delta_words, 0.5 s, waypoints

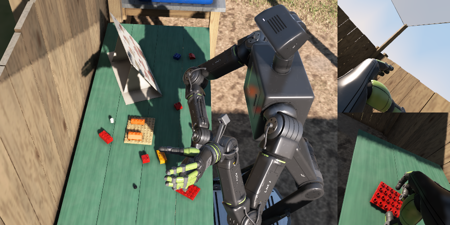R 115 1477 930, 1 100 1, -54 1 -84, 34, tips 16 13 111, 15 81 111, 6 44 74, -10 40 66, -21 39 60. L 8 890 629, -98 -16 -11, -16 35 92, 96, tips 15 12 123, 21 -106 124, 4 -106 125, -13 -107 122, -28 -104 102. Base. Camera 1512, 1 74 67, 100 -2 0

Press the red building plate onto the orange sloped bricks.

R left 17 down 24 near 5 tipaway 0 close 1t500500500i500499500m500500501r500501500l500500500 L right 0 B500500500
